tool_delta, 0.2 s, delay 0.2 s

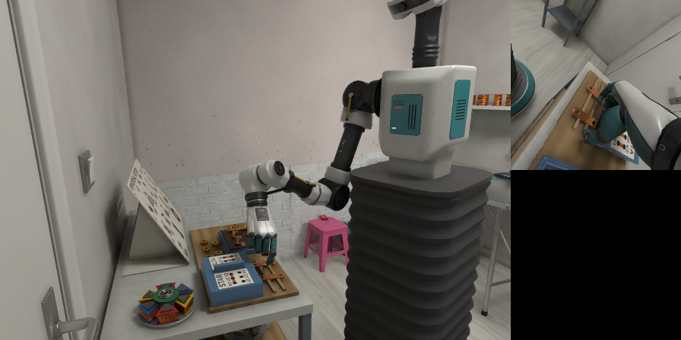R 13 440 826, -10 99 5, 29 8 -96, 42, tips 16 6 122, 15 83 118, 6 43 74, -10 41 66, -21 39 59. Base. Camera 493, -1 23 97, 100 3 0

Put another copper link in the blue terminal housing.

R500491501491489502482t501514486i501495491m500500500r500500500l500500500 B500500500
